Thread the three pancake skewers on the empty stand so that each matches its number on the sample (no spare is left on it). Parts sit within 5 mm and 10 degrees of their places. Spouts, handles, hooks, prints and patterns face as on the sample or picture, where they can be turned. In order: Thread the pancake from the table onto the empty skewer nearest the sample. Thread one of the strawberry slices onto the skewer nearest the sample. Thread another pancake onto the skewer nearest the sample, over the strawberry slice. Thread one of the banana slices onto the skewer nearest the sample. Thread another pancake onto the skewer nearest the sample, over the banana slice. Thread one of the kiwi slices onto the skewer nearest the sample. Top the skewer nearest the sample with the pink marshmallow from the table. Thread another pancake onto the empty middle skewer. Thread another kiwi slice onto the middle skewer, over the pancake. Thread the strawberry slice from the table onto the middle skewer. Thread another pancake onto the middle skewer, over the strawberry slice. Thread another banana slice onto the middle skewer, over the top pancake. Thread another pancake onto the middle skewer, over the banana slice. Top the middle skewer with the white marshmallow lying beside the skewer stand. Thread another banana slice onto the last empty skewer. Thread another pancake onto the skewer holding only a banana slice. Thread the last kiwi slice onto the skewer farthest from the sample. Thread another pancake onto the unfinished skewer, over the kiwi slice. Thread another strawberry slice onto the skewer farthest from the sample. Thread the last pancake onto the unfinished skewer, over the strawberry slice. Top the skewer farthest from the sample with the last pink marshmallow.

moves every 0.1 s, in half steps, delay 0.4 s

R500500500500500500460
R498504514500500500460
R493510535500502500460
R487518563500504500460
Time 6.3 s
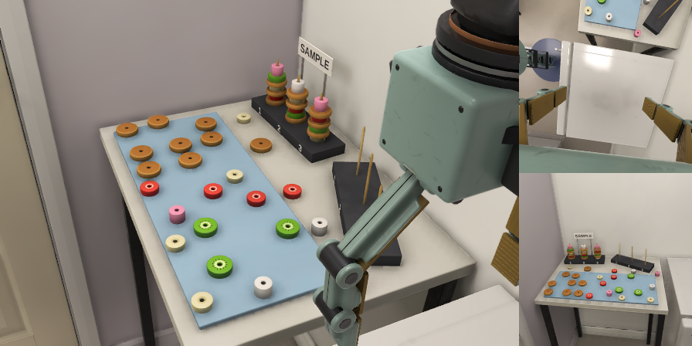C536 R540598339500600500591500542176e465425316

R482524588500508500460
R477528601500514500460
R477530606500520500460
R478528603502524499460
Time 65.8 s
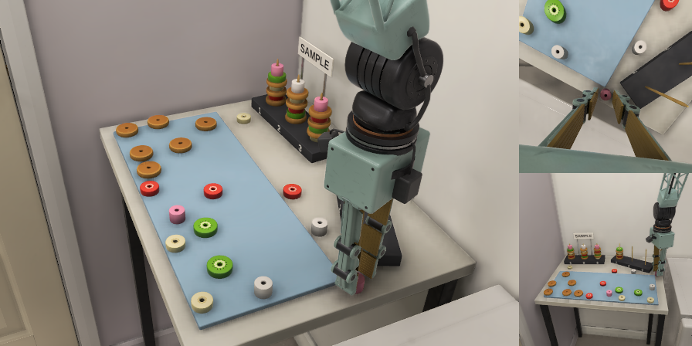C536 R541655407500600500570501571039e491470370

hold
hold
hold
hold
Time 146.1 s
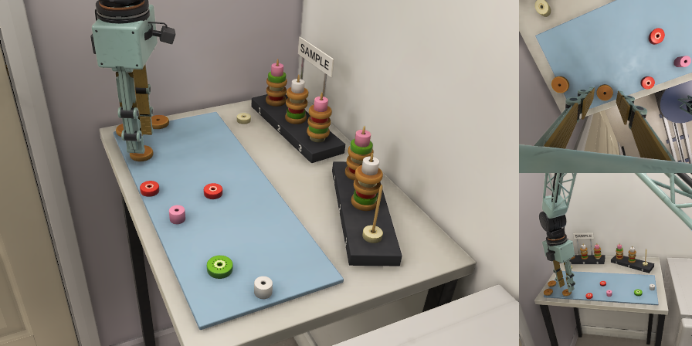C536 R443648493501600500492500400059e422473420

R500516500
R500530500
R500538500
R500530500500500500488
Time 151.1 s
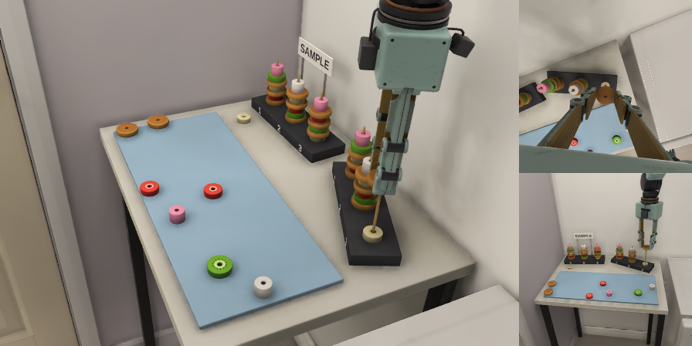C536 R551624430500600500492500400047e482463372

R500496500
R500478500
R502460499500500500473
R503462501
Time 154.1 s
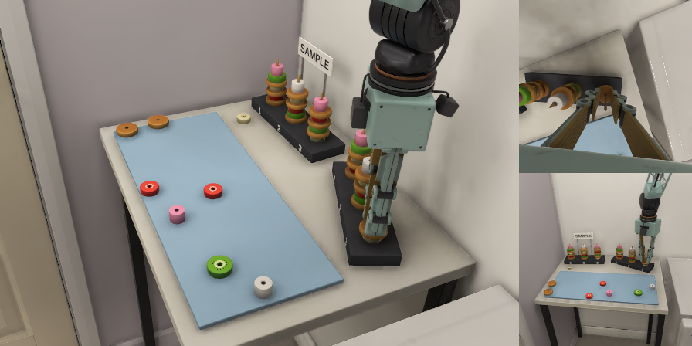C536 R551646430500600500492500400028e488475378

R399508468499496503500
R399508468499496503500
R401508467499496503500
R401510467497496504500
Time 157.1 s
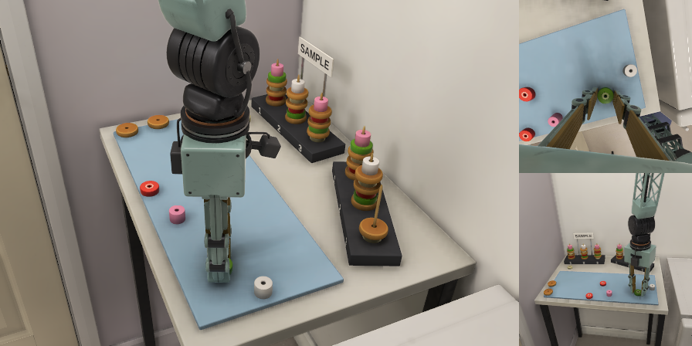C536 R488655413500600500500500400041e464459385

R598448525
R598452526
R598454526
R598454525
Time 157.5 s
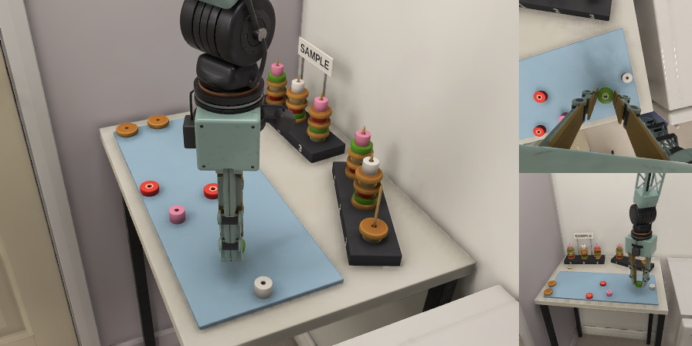C536 R495644415501600500500500400041e462452379

R600456526
R600458526
R600462526
R596472526
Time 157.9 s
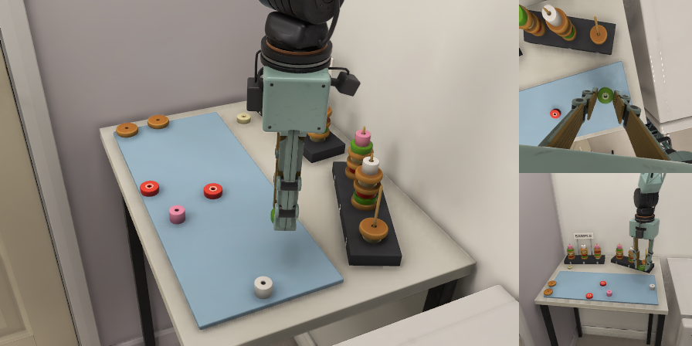C536 R515633420499600499500499400041e468452373

R588486523
R565498519
R539502511503500496500
R519504506
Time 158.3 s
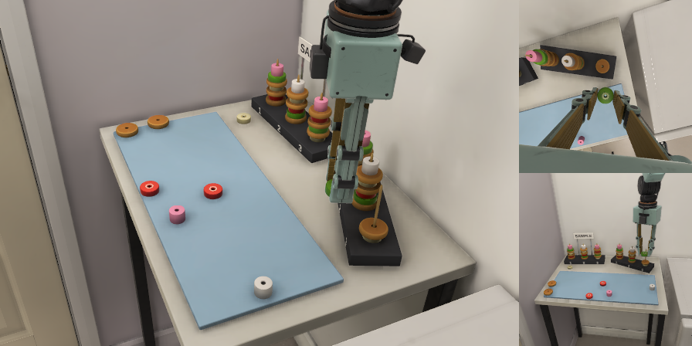C536 R536624426499600499500499400041e475456371

hold
hold
hold
R499510498
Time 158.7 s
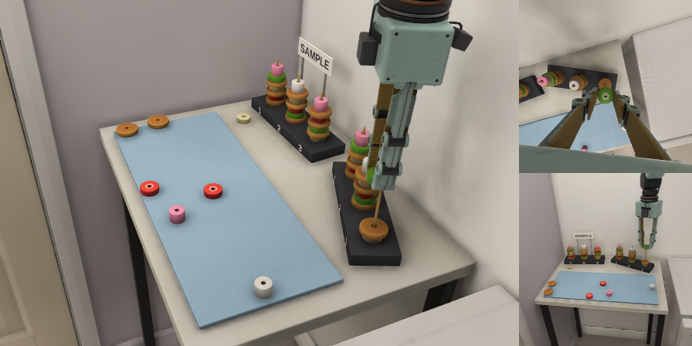C536 R550622429499600499500499400041e481462372

R499520498
R499524498
R500518500500500500508
R500510500
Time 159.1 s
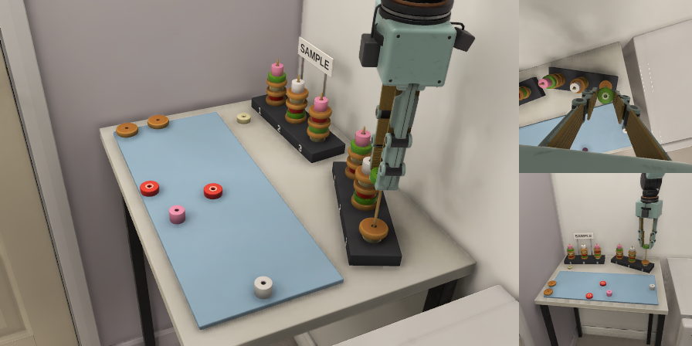C536 R551622430500600500500500400041e481462372

R500506500
hold
R500496500
R500476500
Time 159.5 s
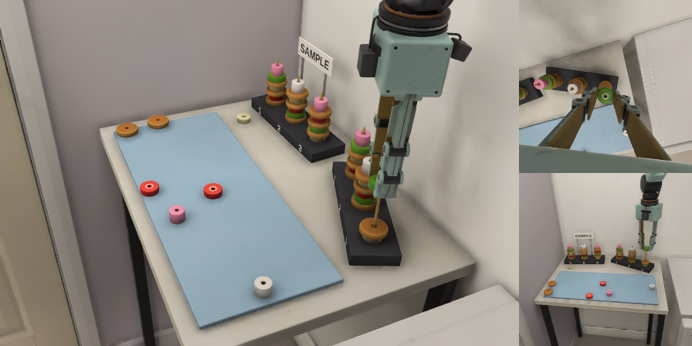C536 R551626430500600500500500400041e482464373

R500460500500500500473
R501464502
R501482502
hold
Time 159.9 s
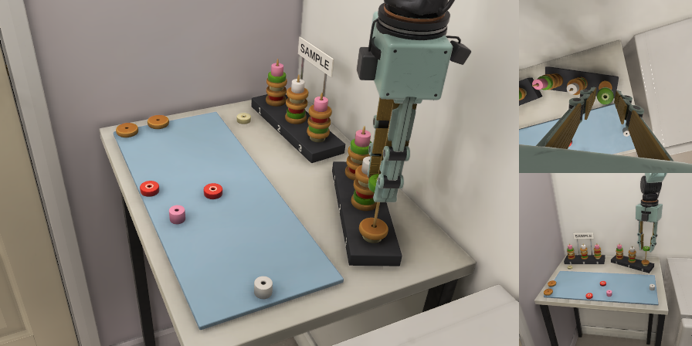C536 R551626430500600500500500400049e483464373

hold
R500500500
hold
hold
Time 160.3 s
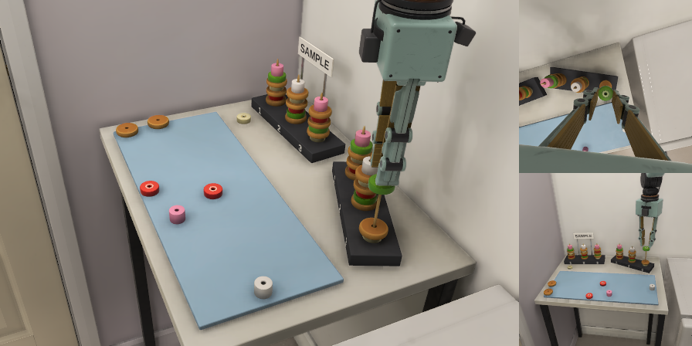C536 R551620430500600500500500400029e481461371

hold
R500516500
R500536500
R500562500
R500574500
R500584500
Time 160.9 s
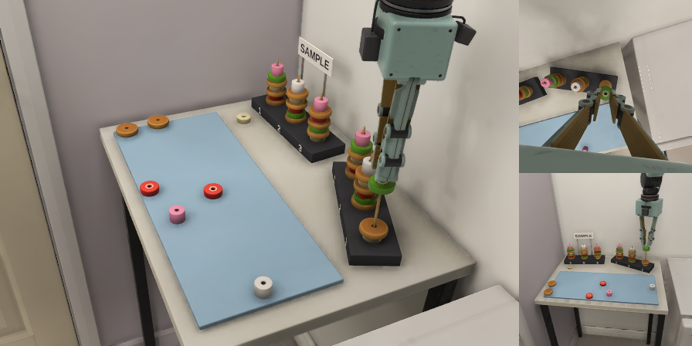C536 R551620430500600500500500400022e481461371

R500580500
R500558500
R500536500
R500518500
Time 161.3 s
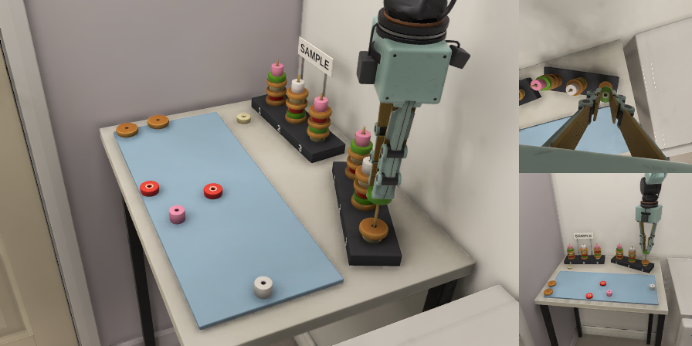C536 R551630430500600500500500400022e484467374

hold
hold
R479490499
R458480501
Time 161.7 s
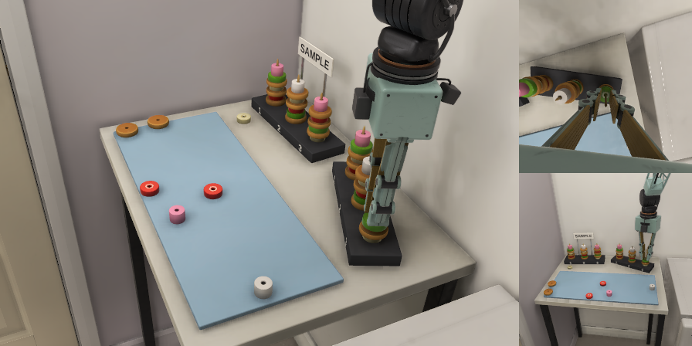C536 R551643430500600500500500400022e488474377

R430480513500496500500
R413490528499492498537
R408500549499484498500
R410500566499476498500
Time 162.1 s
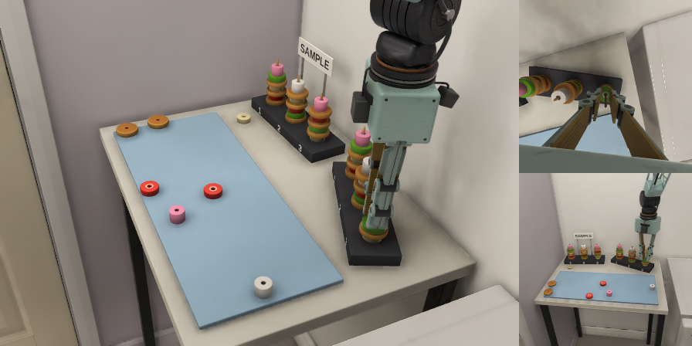C536 R550643430500600500500500400022e487473377

R419506575499472498500
R420506581501472497500
R422506580501470497500
R422506580501470497500
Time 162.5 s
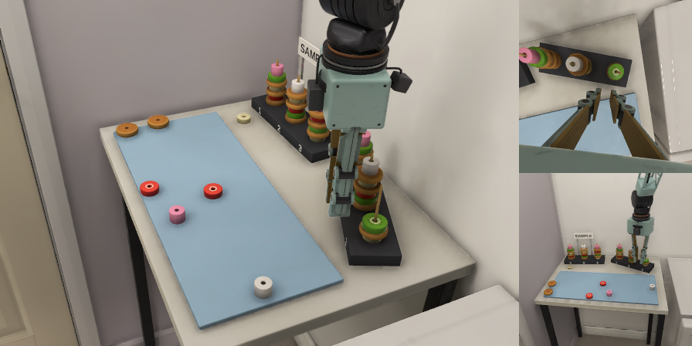C536 R533640435502600501506501400030e477466381

R422506580503470496500
R422506580505470497500
R422506580505472497500
R422508580504472498500
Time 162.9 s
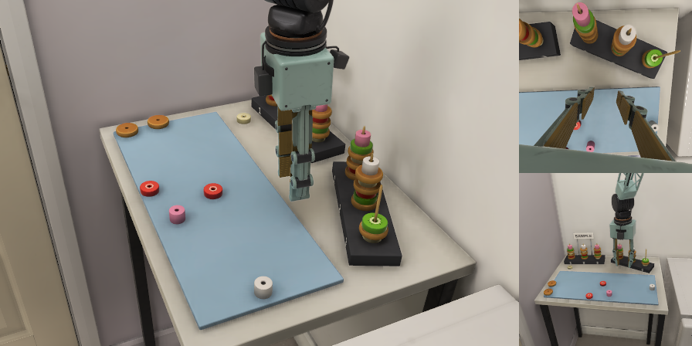C536 R516642452505600501527499404059e465466392

R420508581504470498500
R422506580505470497500
R422506580505470497500
R422506580505470497500
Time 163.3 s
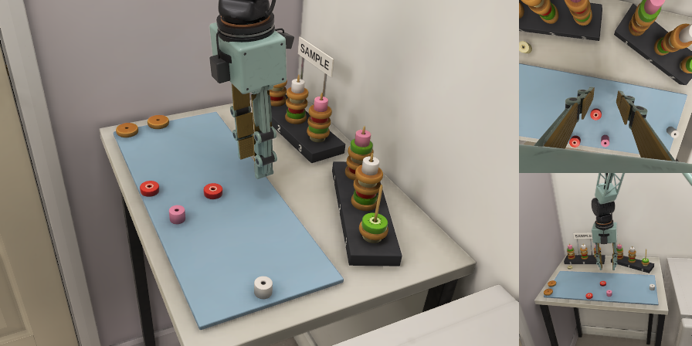C536 R499643469508600503547499412059e453468402

R422508580506470499500
R422506580506472499500
R422506580506472499500
R420506581506470499500
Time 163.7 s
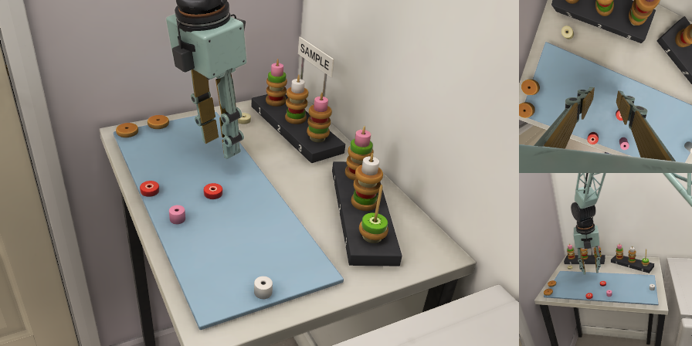C536 R482644486509599506565499424059e441471411

R423506579506472499500
R426506575506478499500
R439506565507486501500
R453504548505492502500
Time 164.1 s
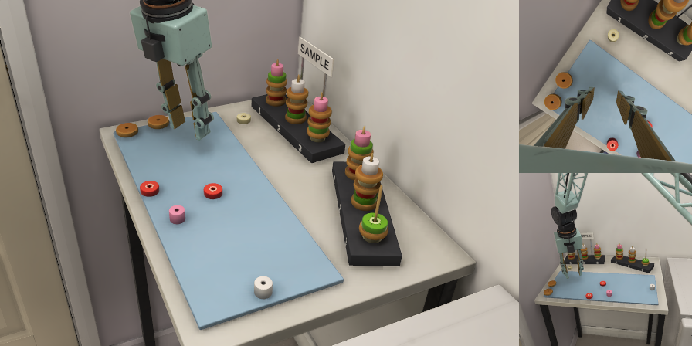C536 R465646503509599510580499440059e430475419

R474502529
R488502513
hold
R502500499
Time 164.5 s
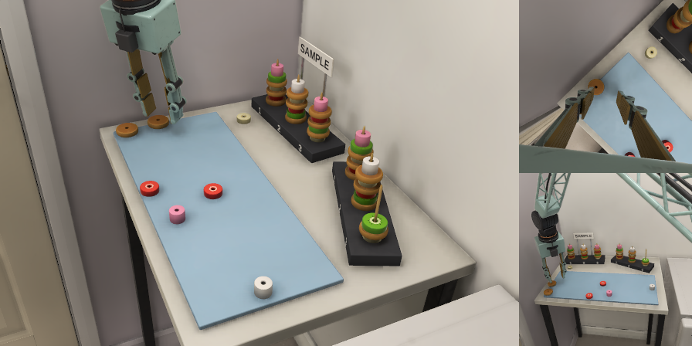C536 R450647518509599514589499454059e421481425

hold
hold
R502514504
R503528505
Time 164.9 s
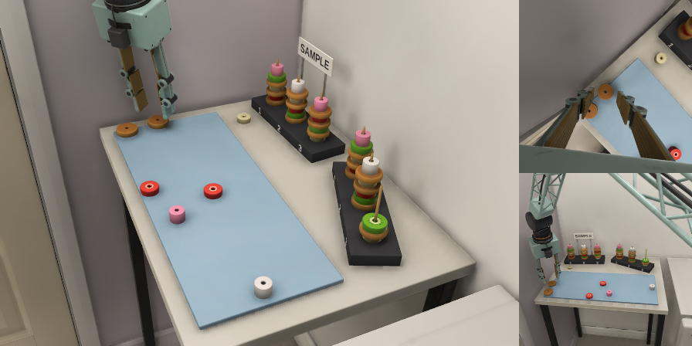C536 R446647522508599515589499455059e419482427

R503538505
R502532504500500500487
R501520502
R501510502
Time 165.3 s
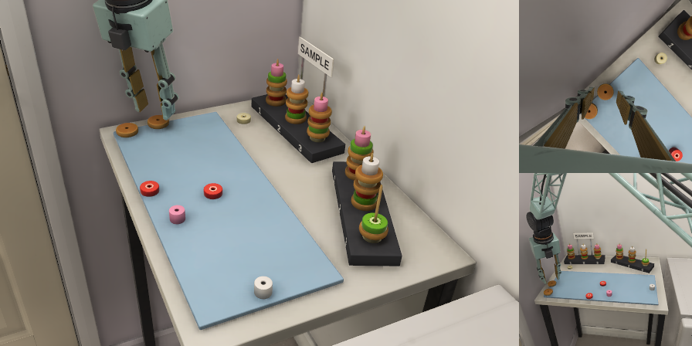C536 R446648522508598516589500455059e419483427

hold
hold
hold
hold
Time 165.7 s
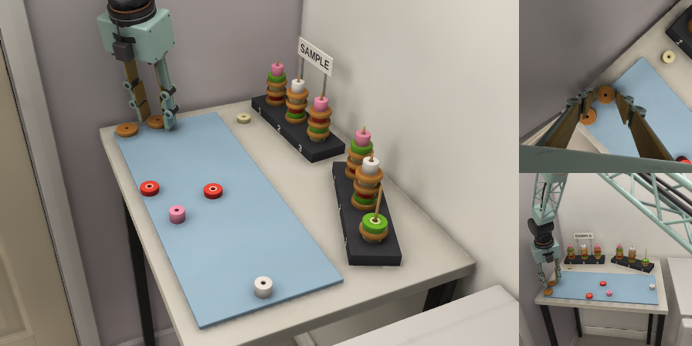C536 R447654523508599515589500455056e420488430

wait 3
R500500500500500500503
hold
hold
R500500500500500500496
hold
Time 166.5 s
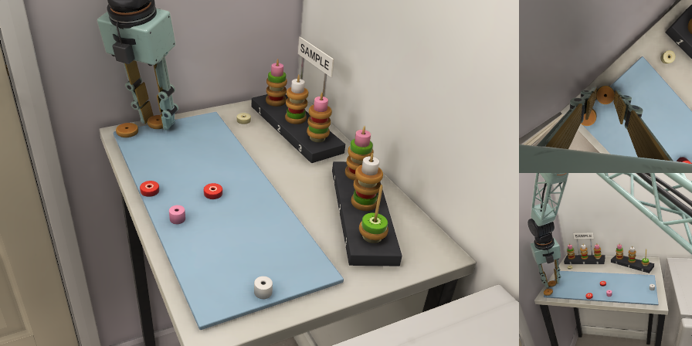C536 R447655523508599515589500455046e420488430

hold
hold
hold
R500478496
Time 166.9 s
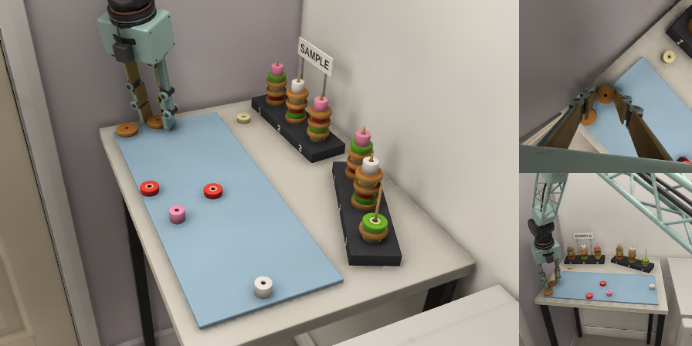C536 R447655523508599515589500455047e420488430

R504458487
R526446467500502500500
R552454447500504500500
R571466433500508500500
R579472426498514501500
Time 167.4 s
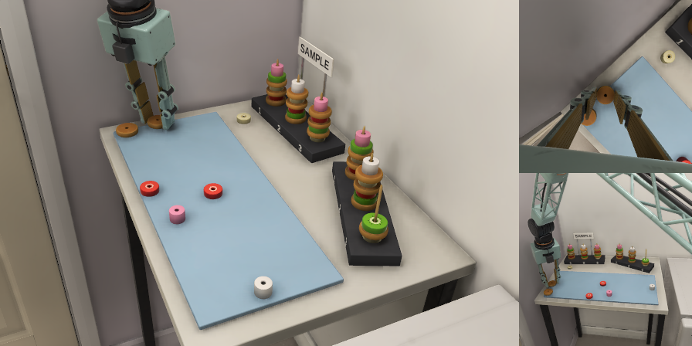C536 R447654523508599515589500455045e420487429

R582478427498516501500
R582478427498518501500
R583478425497518499500
R582480427496518500500
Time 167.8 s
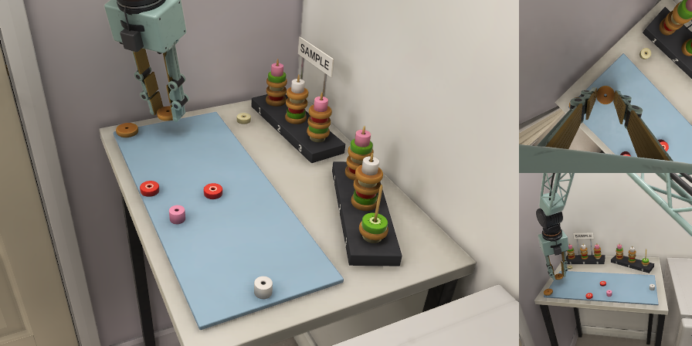C536 R456644513509598516588500452045e425476421

R582478427496518500500
R584478426497518499500
R582478427497518499500
R582478427497518499500
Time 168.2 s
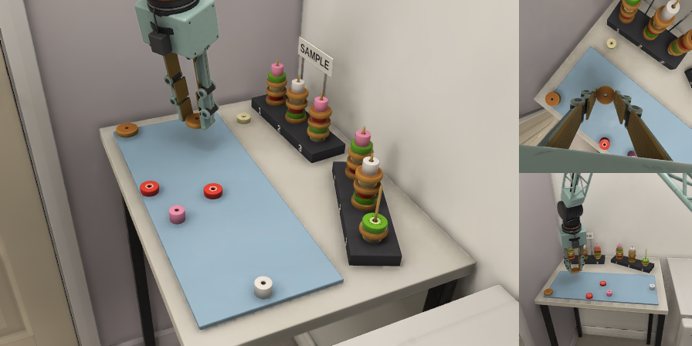C536 R474639498510598516581501442045e435468412

R582478427497518499500
R582478427497518499500
R580480428496518497500
R582480427496518497500
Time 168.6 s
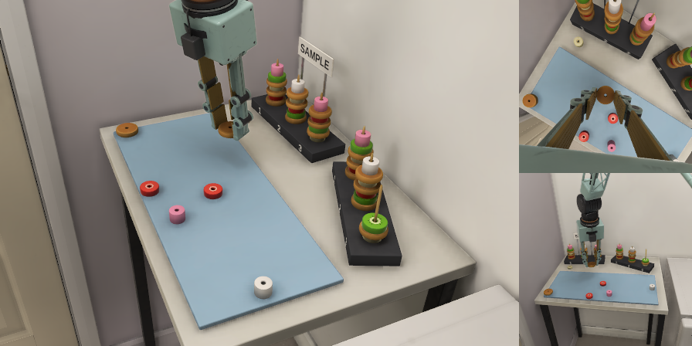C536 R491634482511598514573502432045e445462402

R581478425497518499500
R582476427497518499500
R582478427497518499500
R580480428497518499500
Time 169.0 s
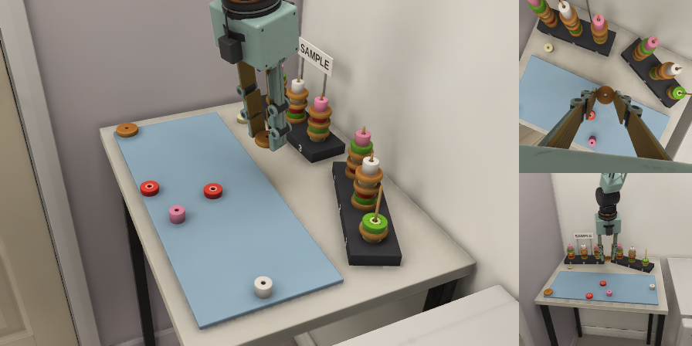C536 R508630467513598512564501423045e454458392

R581480425498518496500
R580482428498516496500
R576488433497512499500
R569496441497506499500
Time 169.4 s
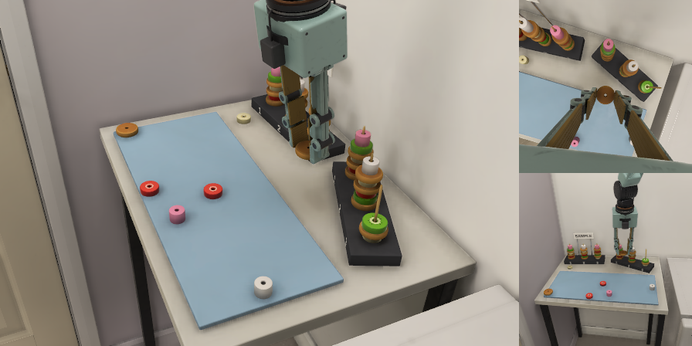C536 R526625451514599510553501415045e462455382

R550502457
R531500473498502496500
R514500488
hold
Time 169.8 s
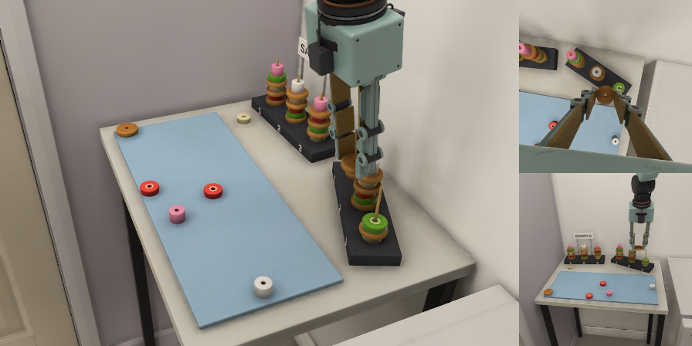C536 R542621436515599509543501410045e470453372

hold
hold
hold
R498510501
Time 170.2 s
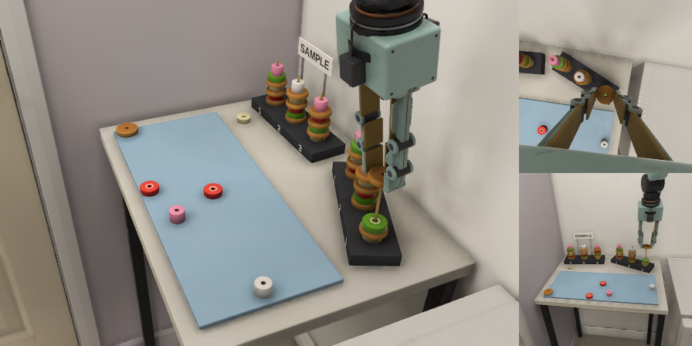C536 R550622429515599508542501409045e475454369

R500520500
R500524500
R500520500500500500509
hold
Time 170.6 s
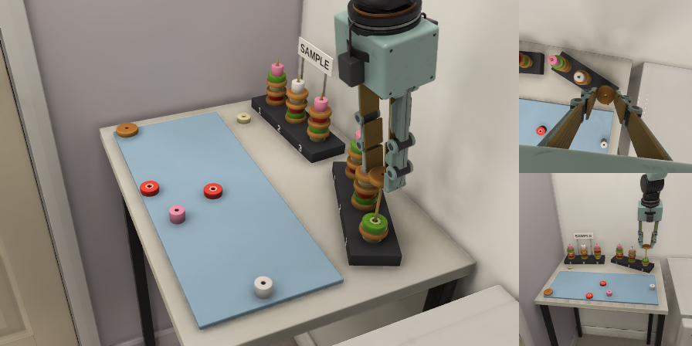C536 R550622429516598507542500409045e474454369

R500506500
hold
R500496500499500503500
R503480501496500509500
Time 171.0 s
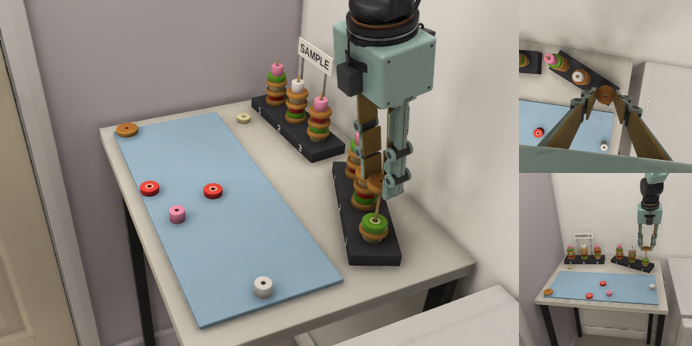C536 R550626429516598507542500409045e476456370

R505462502493500517473
R505466502490500521500
R504482503491500522500
R503498501494500514500
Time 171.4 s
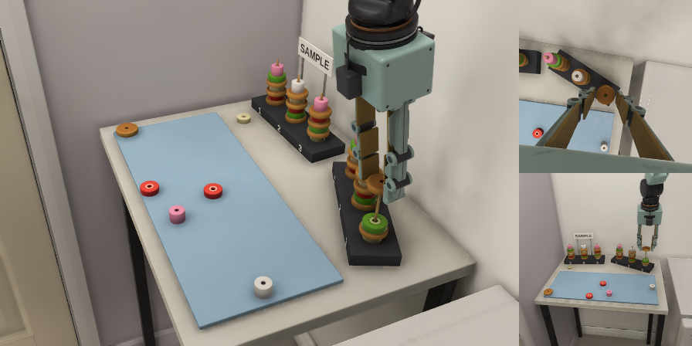C536 R550626429516598507542500409054e476456370

R502500499
hold
hold
hold
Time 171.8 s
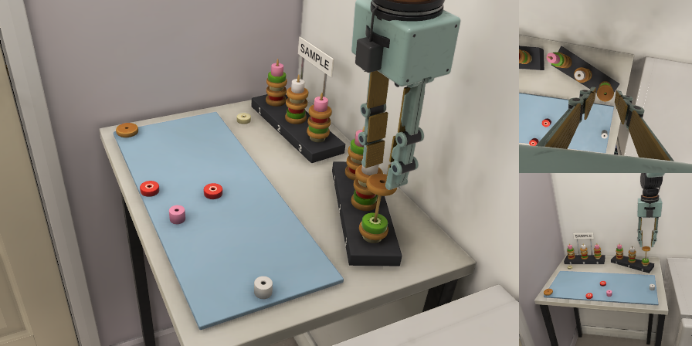C536 R551620430503600501542500409044e479459371

hold
R500516500
R500532500
R500554500
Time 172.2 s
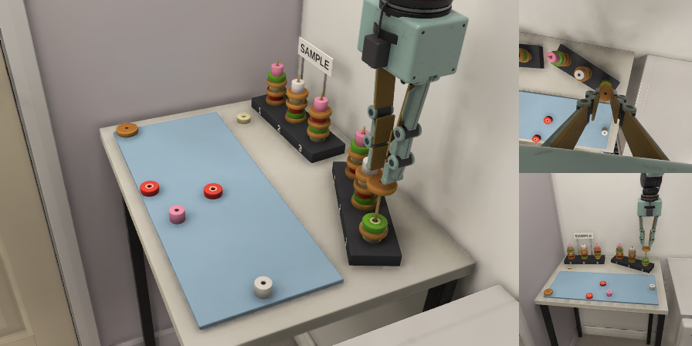C536 R551620430500600500542500409028e480461371

R500564500
R500572500
R500568500
R500550500
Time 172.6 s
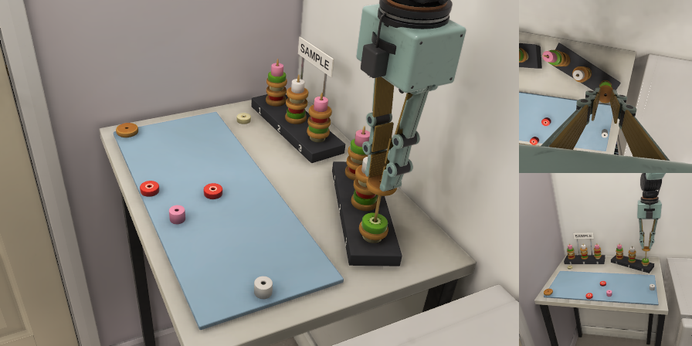C536 R551624430500600500542500409028e482462372

R500532500
R500514500
R500506500
hold
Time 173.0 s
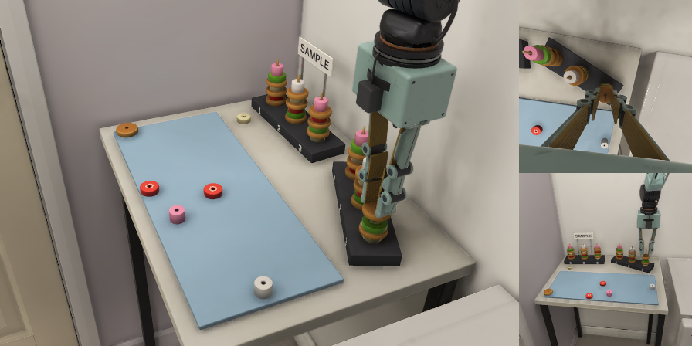C536 R551638430500600500542500409028e486470376

hold
R482492491
R461482486
R438482493500504500500
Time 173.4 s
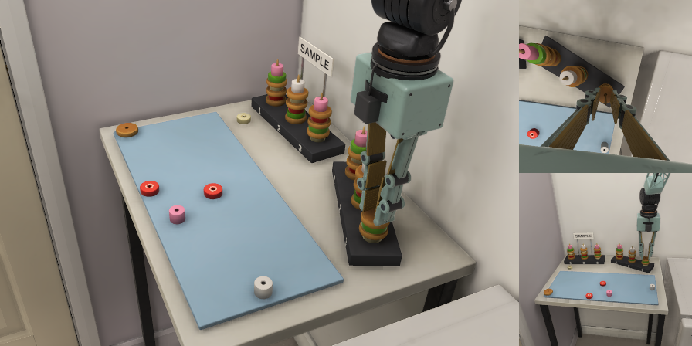C536 R551640430500600500542500409027e487472377

R427492510500508500500
R415508532498512501500
R407512547499518503519
R405516557499520503500
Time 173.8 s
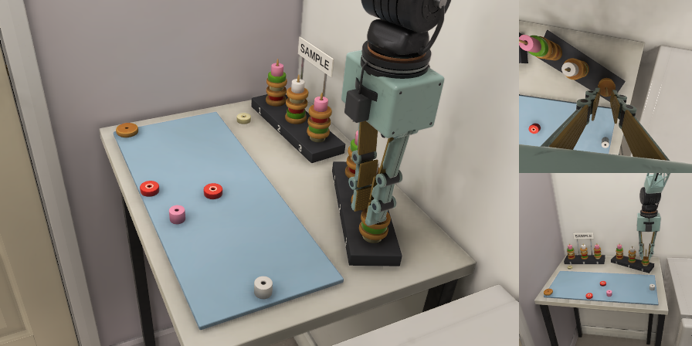C536 R546638428501600501542500409028e485469376

R405518557499520503500
R405516557499520503500
R404518555501522502500
R405518557501522502500
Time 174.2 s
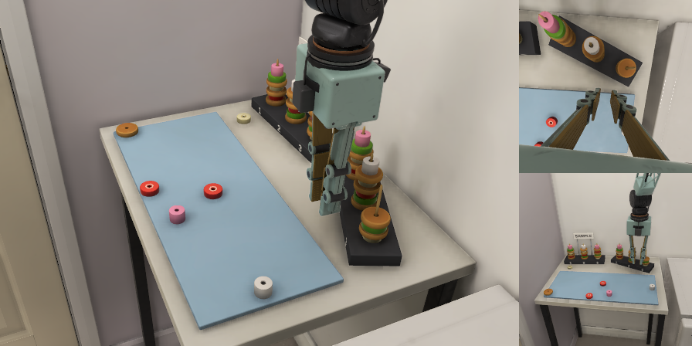C536 R530639434501600501533500406028e475464380

R405516557501520502500
R409516555502520504500
R412516551502518504500
R426514544502514504500
